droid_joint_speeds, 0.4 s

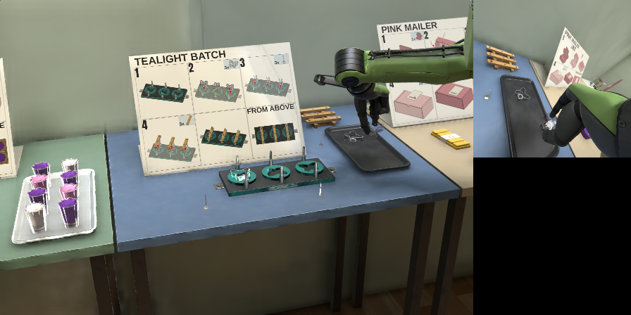R joints -12 40 103 -112 109, 277 -485 100, -15 -9 -99, -32 -94 13, 16, tips 15 24 124, 15 66 126, 7 43 69, -10 41 61. Torso joints 832. Base. Camera 204 845 648, 27 -86 -44, -96 -29 -3

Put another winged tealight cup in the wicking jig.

[0.00, 0.00, 0.00, 0.00, 0.00, 0.99, 0.000, 0.000, 0.000, 0.000, 0.000, 0.000, 0.000, 0.000, 0.000, 0.000, 0.000, 0.000, 0.000, 0.000, 0.000, 0.021]
